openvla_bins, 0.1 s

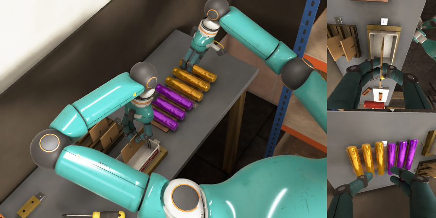R 98 -150 1382, -24 59 77, -59 54 -60, 38, tips 0 -28 145, 12 27 147, -12 27 147. L -81 84 1234, -13 73 67, 80 48 -36, 0, tips 0 8 145, 12 -7 146, -12 -8 146. Base. Camera 1190, -6 -58 -81

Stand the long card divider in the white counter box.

128 128 128 128 128 128 76 128 128 128 128 128 128 128 128 128 128 128 129 120 123 130 0 128 128 128 128 128 128 128 128 128 128 128 128
